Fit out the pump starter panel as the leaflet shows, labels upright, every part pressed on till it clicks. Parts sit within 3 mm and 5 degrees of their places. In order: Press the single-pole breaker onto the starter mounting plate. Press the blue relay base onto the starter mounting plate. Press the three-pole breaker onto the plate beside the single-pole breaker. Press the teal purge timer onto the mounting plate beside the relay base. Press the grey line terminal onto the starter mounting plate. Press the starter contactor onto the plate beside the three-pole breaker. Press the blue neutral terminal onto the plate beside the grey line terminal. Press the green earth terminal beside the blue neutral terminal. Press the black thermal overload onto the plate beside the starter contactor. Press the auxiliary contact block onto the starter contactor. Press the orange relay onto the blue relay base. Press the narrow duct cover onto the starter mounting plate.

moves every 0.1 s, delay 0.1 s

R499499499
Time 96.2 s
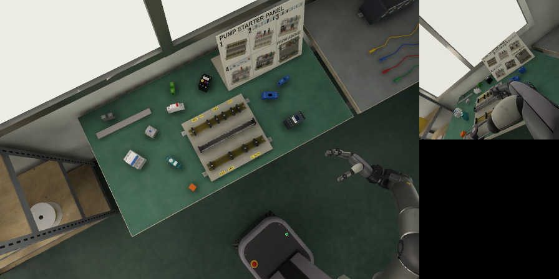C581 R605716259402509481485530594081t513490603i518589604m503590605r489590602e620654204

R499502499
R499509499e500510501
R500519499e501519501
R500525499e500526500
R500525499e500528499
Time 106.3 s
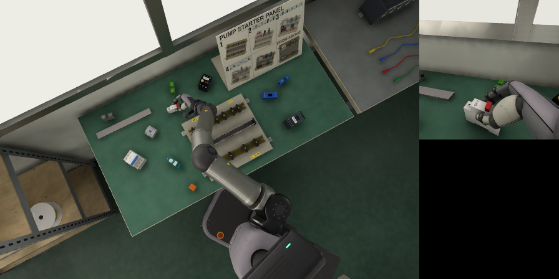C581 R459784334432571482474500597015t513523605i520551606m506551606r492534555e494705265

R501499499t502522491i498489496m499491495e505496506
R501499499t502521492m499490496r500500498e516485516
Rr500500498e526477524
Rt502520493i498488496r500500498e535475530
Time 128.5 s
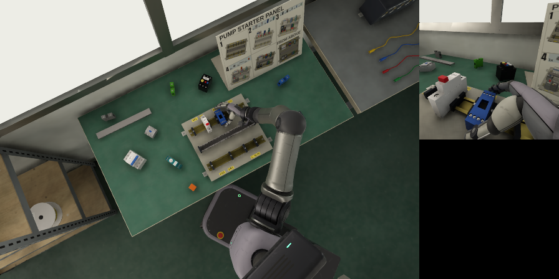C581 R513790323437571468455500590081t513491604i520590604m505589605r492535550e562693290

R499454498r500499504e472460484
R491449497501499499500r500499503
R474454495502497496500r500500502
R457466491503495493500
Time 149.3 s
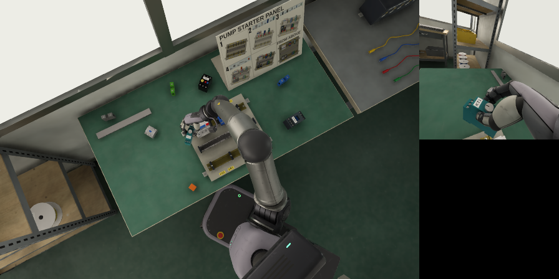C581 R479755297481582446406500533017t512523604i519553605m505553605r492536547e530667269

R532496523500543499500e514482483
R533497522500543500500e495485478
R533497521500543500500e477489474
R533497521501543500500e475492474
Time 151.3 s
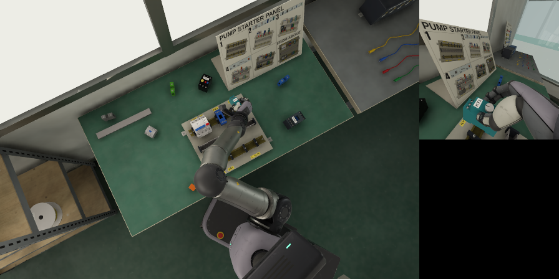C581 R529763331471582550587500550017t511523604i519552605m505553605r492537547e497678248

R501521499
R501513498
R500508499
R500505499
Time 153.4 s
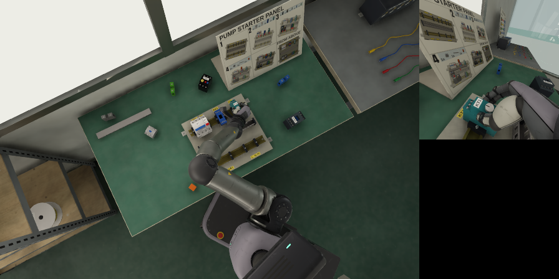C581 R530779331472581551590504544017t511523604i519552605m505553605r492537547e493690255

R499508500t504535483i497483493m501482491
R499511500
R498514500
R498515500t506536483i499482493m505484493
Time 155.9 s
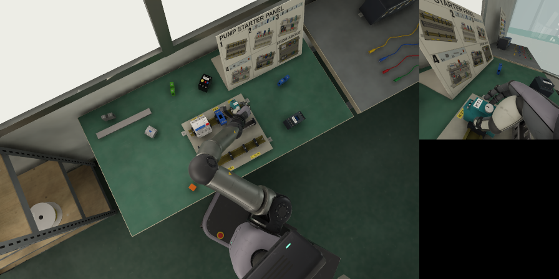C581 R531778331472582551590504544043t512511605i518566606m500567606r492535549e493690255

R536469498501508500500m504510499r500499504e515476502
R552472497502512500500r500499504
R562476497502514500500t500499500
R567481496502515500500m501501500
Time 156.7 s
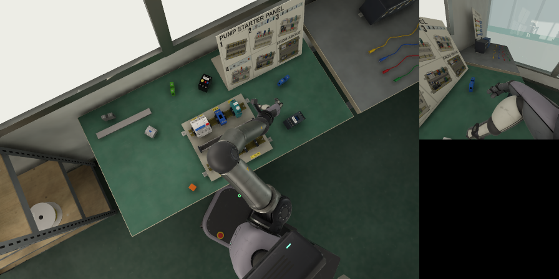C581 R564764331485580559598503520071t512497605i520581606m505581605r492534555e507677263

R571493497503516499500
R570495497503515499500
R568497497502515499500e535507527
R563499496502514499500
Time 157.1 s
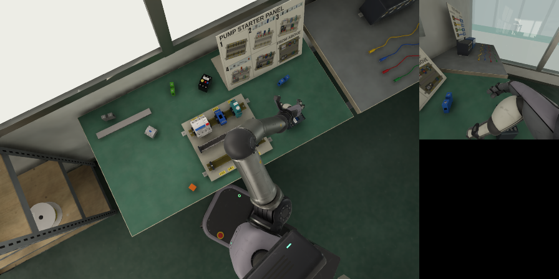C581 R587762330496578562600502504071t512497605i520581606m505581605r492534555e519676272

R557500497502513499500
R548501497502511499500
R539503497501509499500
R529505498501507499500
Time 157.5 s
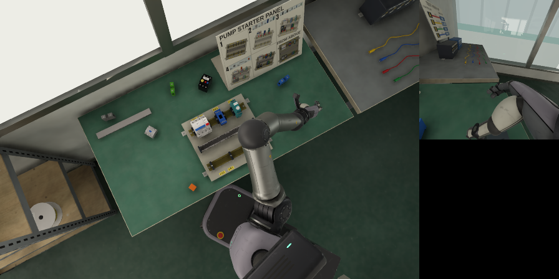C581 R605762330505577564599502490071t512497605i520581606m505581605r492534555e529678279

R520506498
R511505499
hold
hold
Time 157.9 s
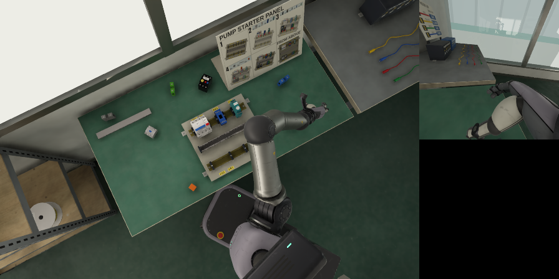C581 R612764329508577564599501485071t512497605i520581606m505581605r492534555e534681283

hold
R500499499
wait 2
B502501505
B505502513
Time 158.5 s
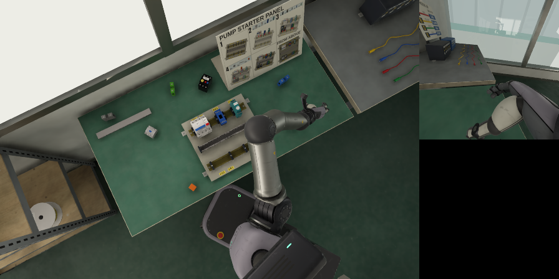C581 R612765329508577564599501485071t512497605i520581606m505581605r492534555e535681283

B510503523
B514504532
B518506541
R498499500500501500500 B521507550
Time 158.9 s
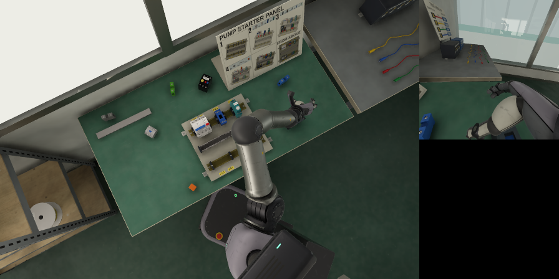C581 R596765335503577564600502493071t512497605i520581606m505581605r492534555e524681283

B524509558
R498499499 B526510564
B528511569
B530511574
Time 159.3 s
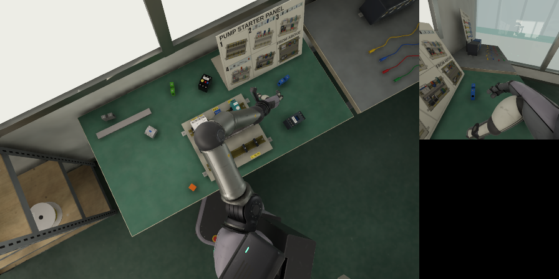C581 R557765342492577564599502510071t512497605i520581606m505581605r492534555e497681278

B532512578
B534513581
B534513582
B534513583
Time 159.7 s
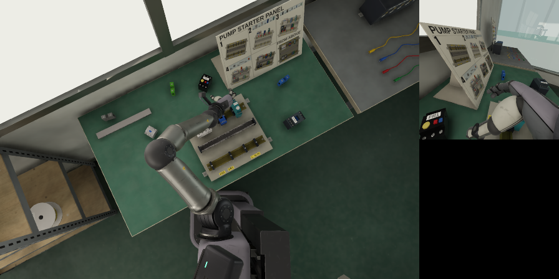C581 R504765341478577560594502533071t512497605i520581606m505581605r492534555e462681265

B533513582
B533513579
B531512576
B530511572
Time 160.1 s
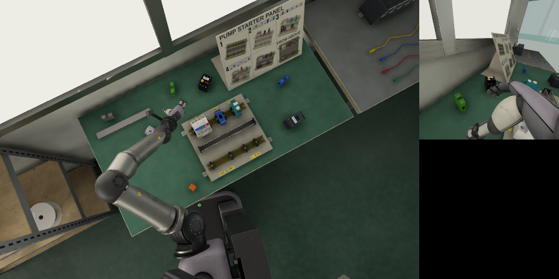C581 R452765327464577553584502554071t512497605i520581606m505581605r492534555e429681243

B527510567
B525509560
B522508553
B519506545
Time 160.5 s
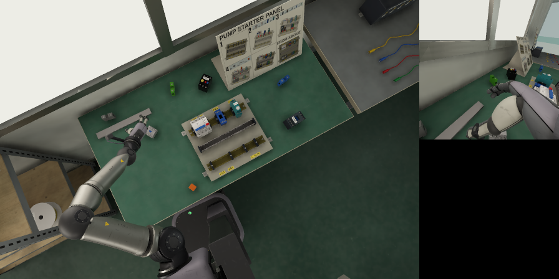C581 R414765307455577545572501569071t512497605i520581606m505581605r492534555e406681219

B515505537
B511504527
B507503518
B504501508
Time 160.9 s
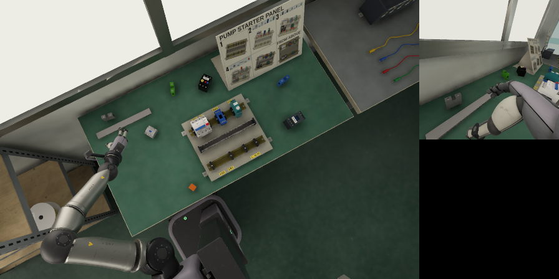C581 R396765293450577541565501576071t512497605i520581606m505581605r492534555e396681204

hold
hold
hold
hold
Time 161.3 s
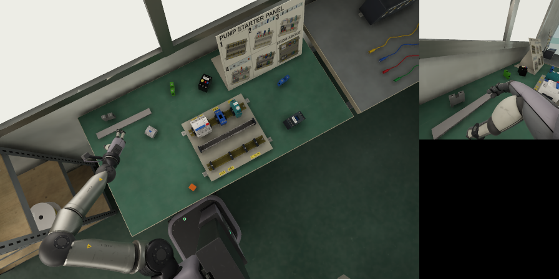C581 R395765293450577540564502577071t512497605i520581606m505581605r492534555e394681202

hold
hold
hold
R495501509501506500500
R488504519502511501500
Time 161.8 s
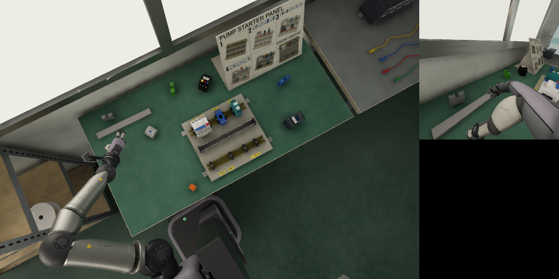C581 R395765292450577540564502577071t512497605i520581606m505581605r492534555e395681202

R481508530502518502500
R476511537503522502500
R474514541503524502500
R472516542503525502500
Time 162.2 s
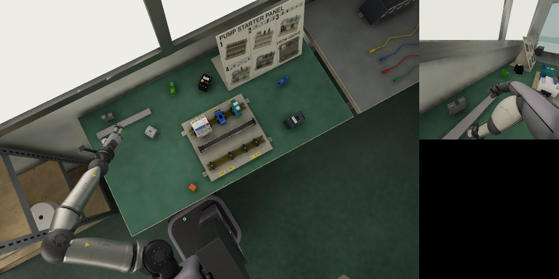C581 R390767301456575549575501566071t512497605i520581606m505581605r492534555e389691202

R473519542503525502500
R474522540504524501500
R478524534503520501500
R483524527503516501500
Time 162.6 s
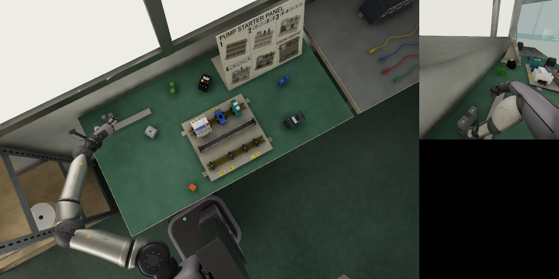C581 R382773315470573562590501543071t512497605i520581606m505581605r492534555e386714208

R490519517502511500500
R495514509
R497509504
R499506501
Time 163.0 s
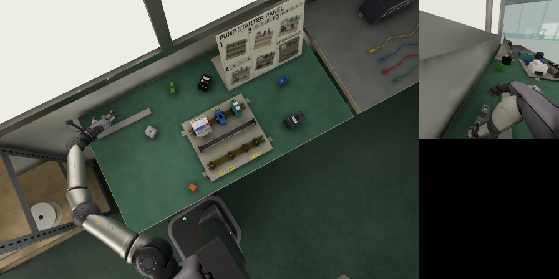C581 R378780323480571568596500529071t512497605i520581606m505581605r492534555e392727219

R500503500500500501500
hold
hold
hold
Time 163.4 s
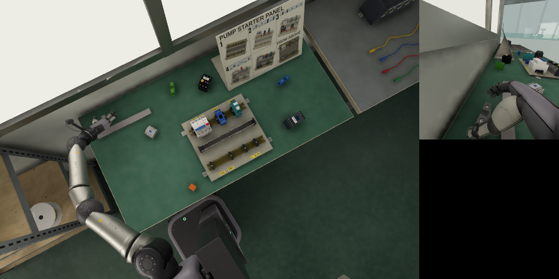C581 R377782323480571568596500528071t512497605i520581606m505581605r492534555e393729221

R500499499
hold
R502500499500499500500
R504501498500497499500
R505505498501496499500
R504512498
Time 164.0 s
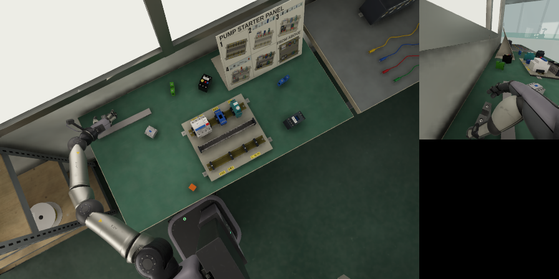C581 R378782323479571567595500530071t512497605i520581606m505581605r492534555e393729220

R503517499
R501520499
R501516500
hold
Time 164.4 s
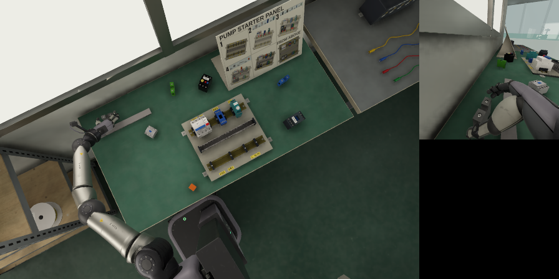C581 R378787323478570567595499532071t512497605i520581606m505581605r492534555e393732220

hold
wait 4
R500499498
R500499497
hold
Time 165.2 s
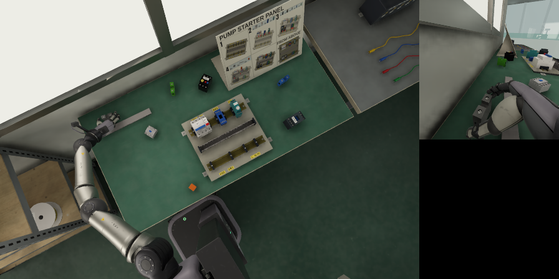C581 R378789323478570567595499532071t512497605i520581606m505581605r492534555e394734221

hold
hold
Rt500503500i500497500m500496500
Rt500504500i500496500m500495500
Rt500504500m500495500
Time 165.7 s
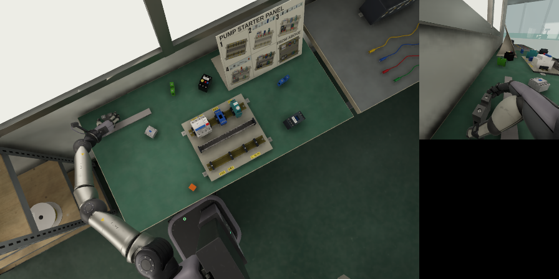C581 R378789323478570567595499532069t512498605i520580606m505580605r492534555e394734221

Rt500504500i500497500m500495500
Rt500504500i500496500m500495500
Rt500504500m500495500
Rt500504500i500496500m500495500
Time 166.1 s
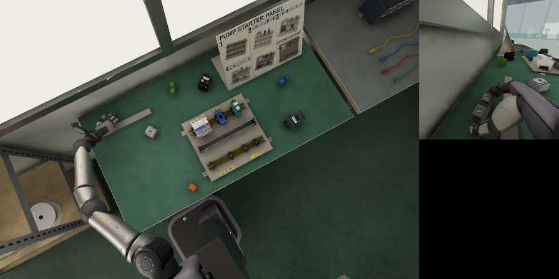C581 R378789323478571567595499532058t513503605i520575606m505574605r492534555e394734221

Rt500504500i500496500m500495500
Rt500504500m501495500
Rt500499500i500496500m501500500
Ri500496500
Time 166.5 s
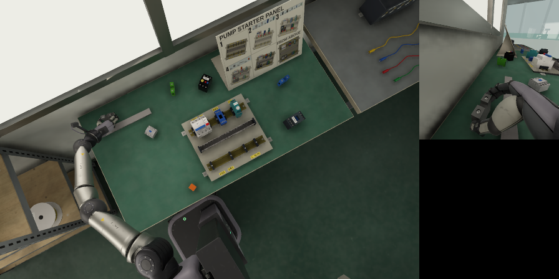C581 R378789323478571567595499532050t513507605i520570606m505569605r492534555e394734221

Ri500496500
Rt500504500i500499500m500497500
Rt501514499i500496499m499493499r500500498
Rt501522498i500492499m499490498
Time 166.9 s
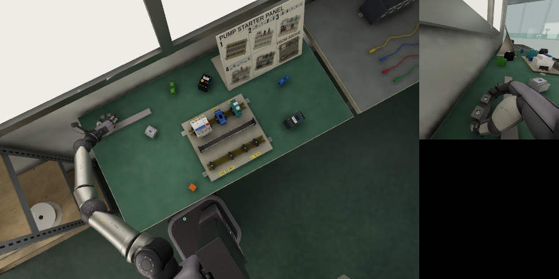C581 R378789323478570567595499532049t513506605i520568606m506568605r492534555e394734221

Rt501522497i499491499m500490498r500500497
Rt501523496i499488498m500488497
Rr500500498e501492505
Rr500500498e502485507
Ri499489499r500500498e502484512
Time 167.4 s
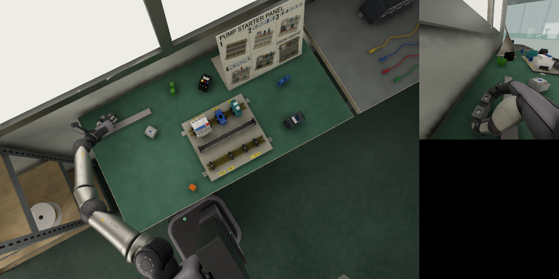C581 R378789323478570567595499532046t512508604i520568605m505568605r492534552e394733221

Re504483510
Rr500500498e505484512
Re506484512
Re507486513
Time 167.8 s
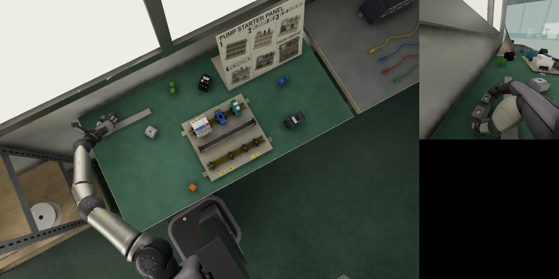C581 R378789323478571567595499531046t512508604i520568605m505567605r492534550e395728224

Rr500501499e508487513
R501494499
R501484498e502480506
R501471497500499500500r500501499
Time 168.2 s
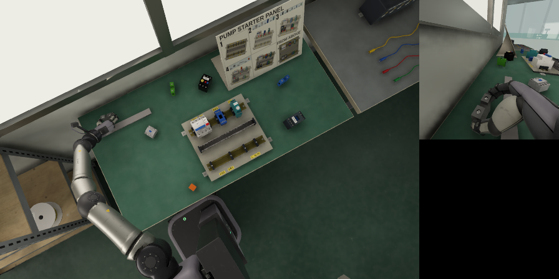C581 R378789323478571567595499531046t512508604i520568605m505567605r492535548e396723228

R502456494500497500500
R505444490500494500500
R509435486500491500500
R514431482500488500500
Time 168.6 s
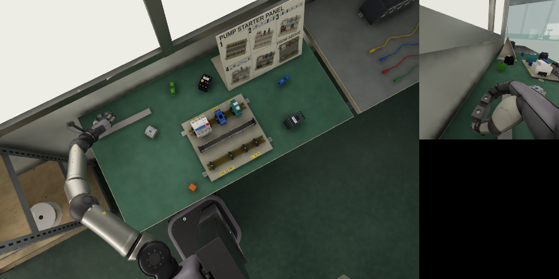C581 R378778322476571566594499535046t512508604i520568605m505567605r492536547e394711225

R518430477500484500500
R521432472501481500500
R524436467501478501500
R526440463500475500500
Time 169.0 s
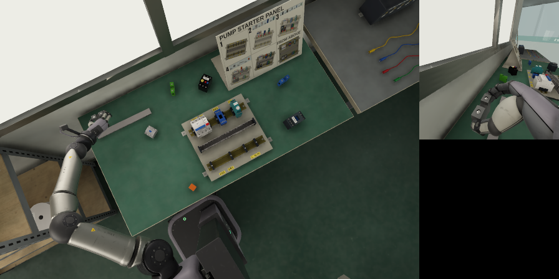C581 R382757315465571561587499550046t512508604i520568605m505567605r492536547e393691212

R527443460500472500500
R528447457500470500500
R530450455500469500500
R530453453500467500500e556446472
